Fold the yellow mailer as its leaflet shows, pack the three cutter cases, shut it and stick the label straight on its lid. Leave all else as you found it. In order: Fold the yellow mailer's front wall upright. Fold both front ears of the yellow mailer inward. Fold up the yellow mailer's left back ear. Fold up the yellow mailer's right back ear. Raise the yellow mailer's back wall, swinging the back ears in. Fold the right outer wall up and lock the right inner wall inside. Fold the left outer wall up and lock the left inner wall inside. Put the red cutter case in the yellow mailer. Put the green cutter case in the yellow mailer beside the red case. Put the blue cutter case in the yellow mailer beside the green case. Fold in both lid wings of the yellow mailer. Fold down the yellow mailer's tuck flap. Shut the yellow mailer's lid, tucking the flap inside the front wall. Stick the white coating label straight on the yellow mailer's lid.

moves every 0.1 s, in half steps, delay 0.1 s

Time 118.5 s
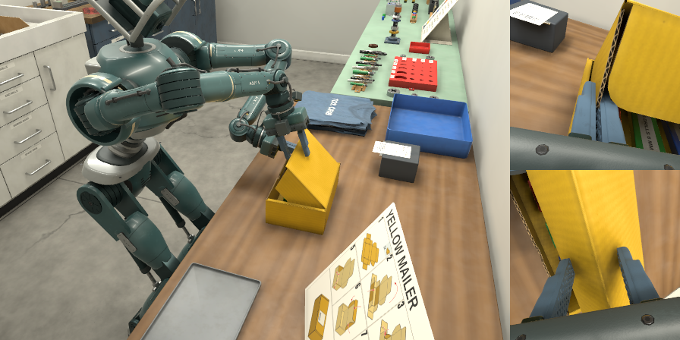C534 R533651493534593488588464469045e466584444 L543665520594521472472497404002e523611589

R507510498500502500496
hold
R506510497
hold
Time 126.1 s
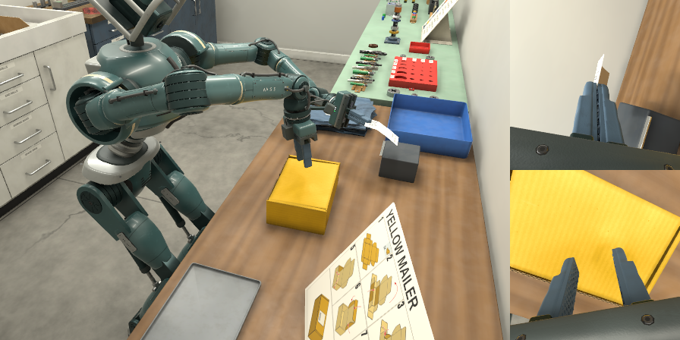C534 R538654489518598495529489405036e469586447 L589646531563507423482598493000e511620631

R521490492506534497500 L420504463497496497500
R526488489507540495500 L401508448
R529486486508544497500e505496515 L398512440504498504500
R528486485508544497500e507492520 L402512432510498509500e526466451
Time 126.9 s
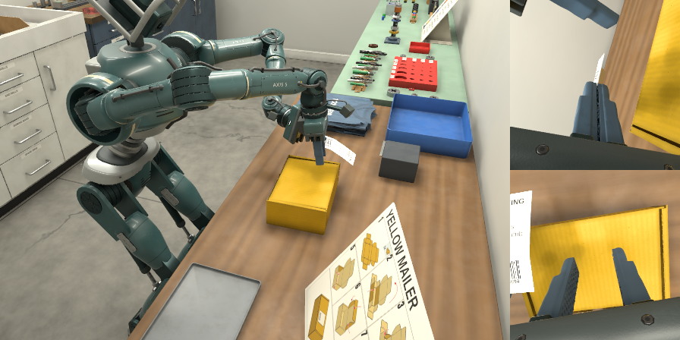C534 R548648484519598494473499404036e471586453 L551650508565516426476597500000e519609617

R499500499499500499500 L410518421513500512500e519486390
L422514431512500511500e511490405
L454510461e503496440
hold
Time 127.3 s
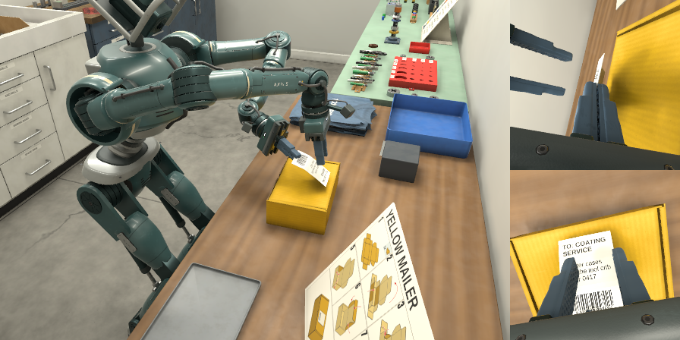C534 R548649484519598494470500405036e471585453 L532653491563529428468594510000e523606594

hold
hold
hold
hold
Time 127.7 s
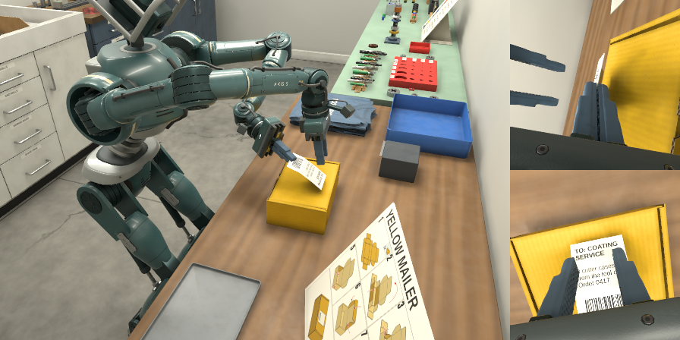C534 R548648484519598493470499404036e471585453 L530654490563530428468594510000e523606592

hold
hold
R496518499502500504500 L504514496
R490536499503500506500 L508528491
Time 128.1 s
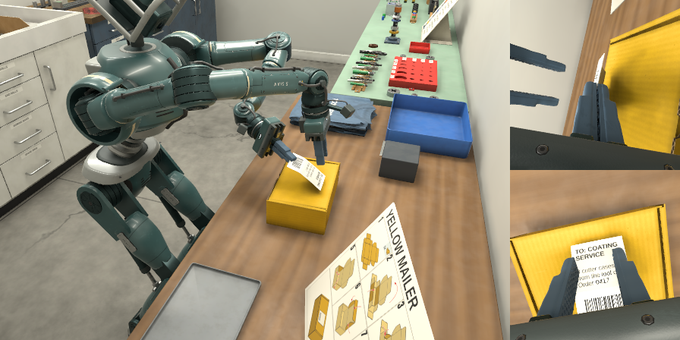C534 R548648484519598493470499404036e471585453 L530654490563529428468594510000e523606592

R485542502503500508500 L503534494
R479538505502500510500 L493532499
R473534508503500514500 L489532503
R469532507505500515500 L489532503
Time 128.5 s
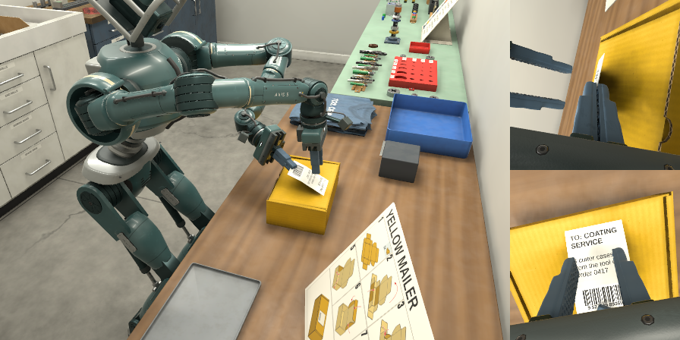C534 R544657484512599496470499404036e473590451 L530661489563529428468594510000e523613590

R466530510506500517500 L492530503e500516492
R468528511505500515500 L493526502
R480532507502500510500 L497516500
R493534502
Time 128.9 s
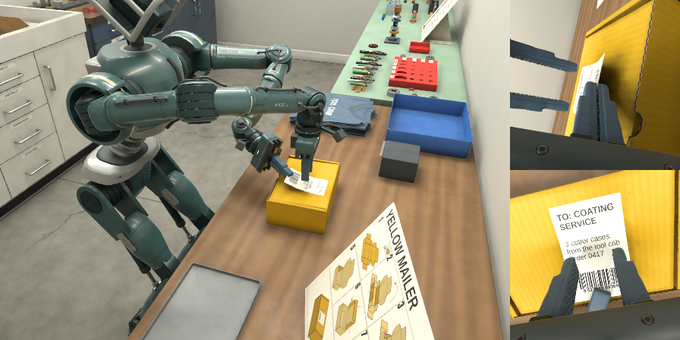C534 R538663486501600499470500404036e473593450 L528666490563529428468594510000e523615589

R500534500
R500532500e504510504 L500500500
R500520500
hold
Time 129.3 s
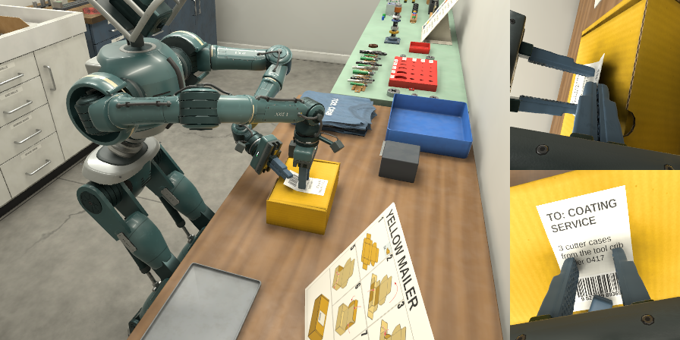C534 R537670486500600500470500405036e474596450 L528668490563530428467594511000e523616589

hold
R517510494498500493500
R532508489497500486500
R540508485495500482500
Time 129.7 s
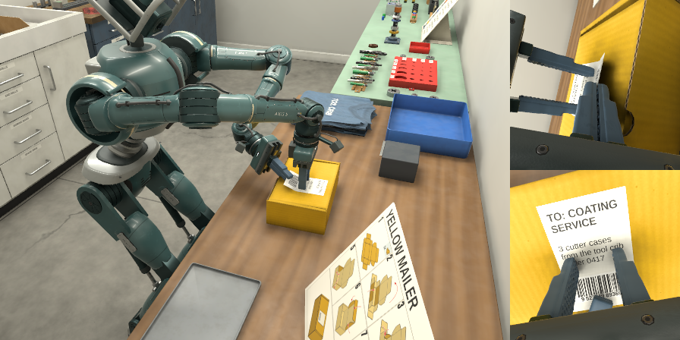C534 R539670486503600499470500405036e474596451 L529668490563531429467594511000e523616589

R545506484493500480500 L492494500499502499500
R545506484493500480500
R542506484493500480500 L494498503500500500513
R527504492495500487500 L497496503
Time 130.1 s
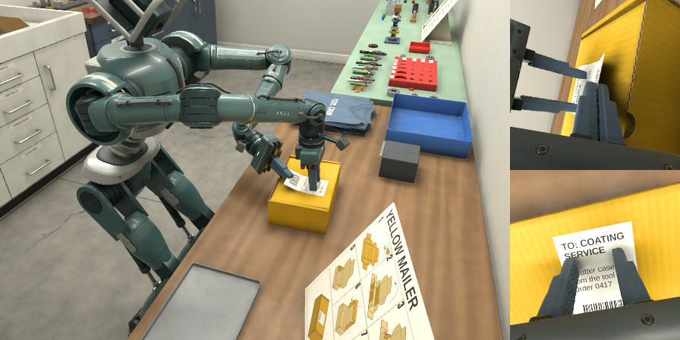C534 R546670484514599496470500405036e475596451 L528667489563530428468594510000e523616589

R513506495 L489492503
R504506498500500497500 L469490510
L450492514
L440496515e499510486
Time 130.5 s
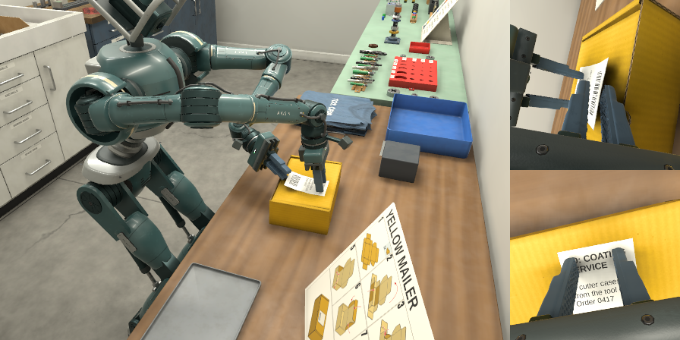C534 R549670483519598494470500404036e475596452 L525665491563530428467594511013e523615589

L444506514e499512480
L466536504e498530479
R499506499500500503500 L490560496e495546482
R478508507503500511500 L511558491e495536487
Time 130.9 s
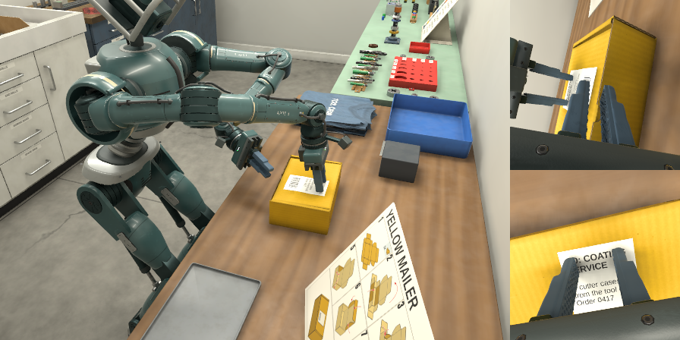C534 R549670483520598494470500404036e475596452 L514668493563530428467594510013e523619585

R452510513507500522500 L521538489
R437510518508500527500e497496494 L514520494
R436510520508500527500
R439510520505500518500
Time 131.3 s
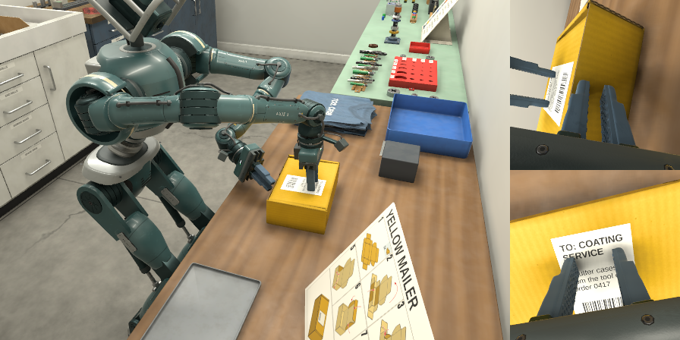C534 R542670485508600498470500405036e474596451 L516676492563529428468594510013e522625583

R441508520
R440508518
R443508518
R462508512
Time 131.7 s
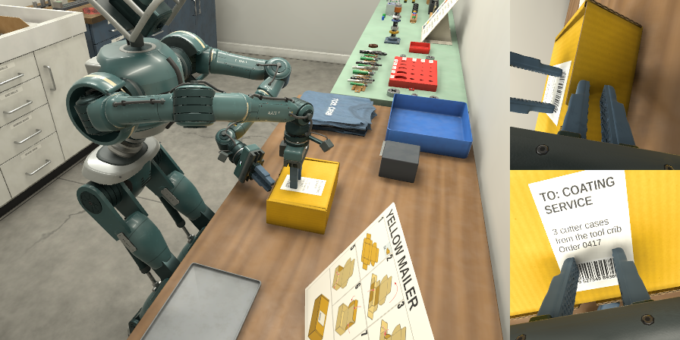C534 R531670488502600499470500405036e471593447 L516677492563529428468594510013e522625583

hold
hold
hold
R487466494500500503534e487476494 L495492520500498503500
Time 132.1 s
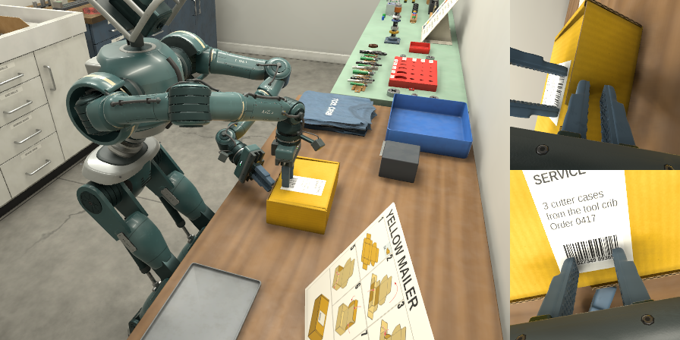C534 R527671490502600499470500405036e470592445 L516677492563530428468594510013e522625583

R478430480e469456480 L486482545500492506513
R467424456500500494500e448454456 L495470571501480511500
R452448434497500492500e433464436 L510464587504466517518
R446460423498500490500e422470431 L517462597505452518500
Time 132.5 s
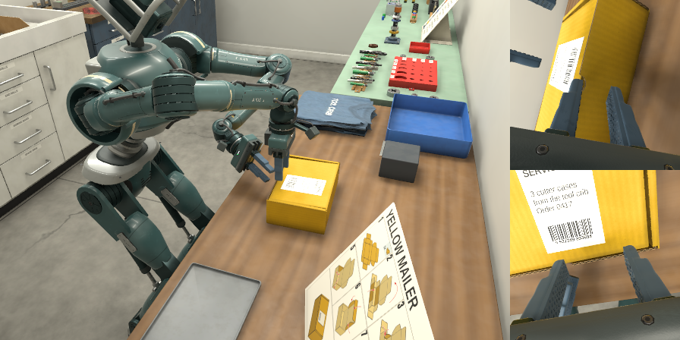C534 R520659483504600499470500405062e464585440 L515672503568534435461592507031e523623589

R446464426498500490500 L517464597508444515514
R455472437497500492500 L517472583512444514500
R465478452497500494500 L513478566516448515500e499500477
R471482457497500497500 L510480558519450515500e504476466
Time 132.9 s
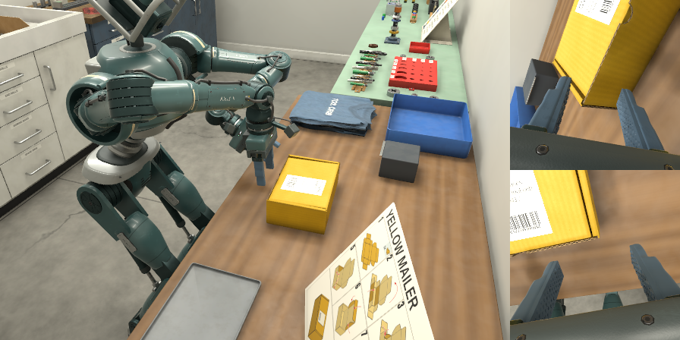C534 R510651468511599497470500405070e447580426 L518665522582547468450586496049e523623594

R465478452498500496500 L510476563521450519511e504432466
R455472437498500493500 L514470580521446533500
R455472440497498492500 L509468579517450537500e496420531
R475486469 L504482547511472524500e497438521
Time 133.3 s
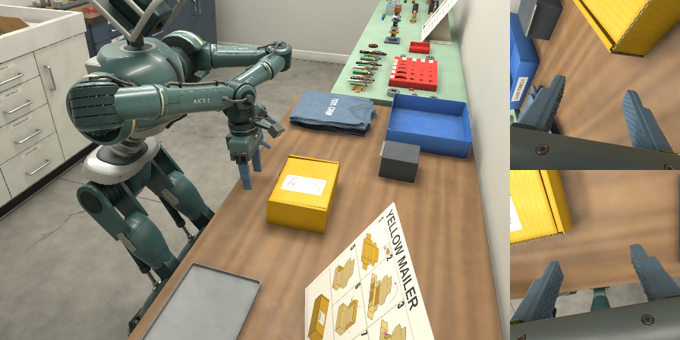C534 R501646456516599496470500404070e433581419 L521660537576564507437576487060e523613592

hold
hold
hold
R500500500
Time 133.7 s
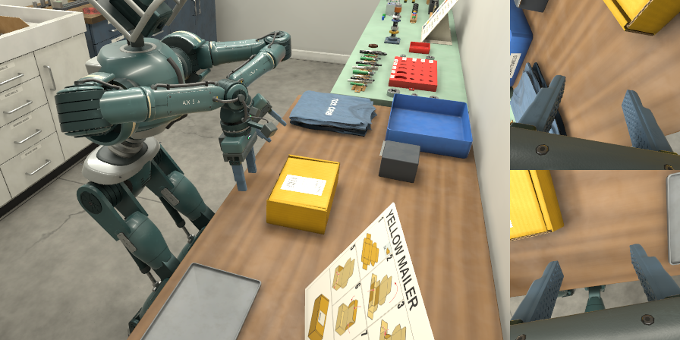C534 R499645454516598495471500404070e427582416 L521658541571569515433573484060e523605594

hold
hold
hold
hold
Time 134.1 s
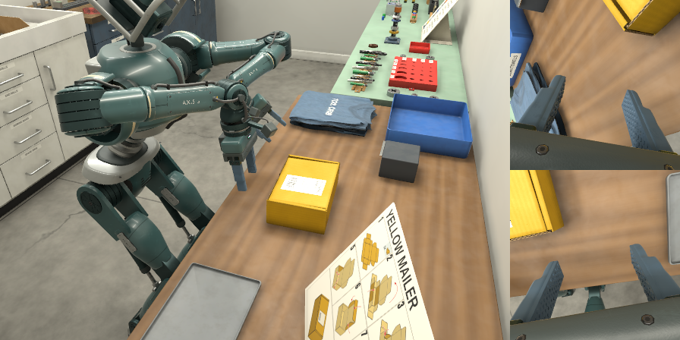C534 R499645454516599495471500404070e427582416 L521658541571569515433573484060e523605594

hold
hold
hold
hold
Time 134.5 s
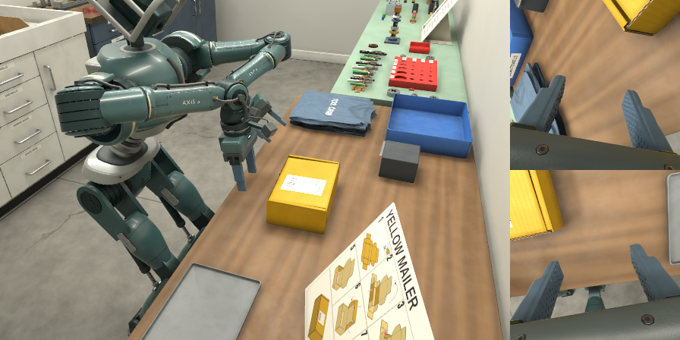C534 R499645454516599495471500404070e427582416 L521658541571569515433573484060e523605594

done
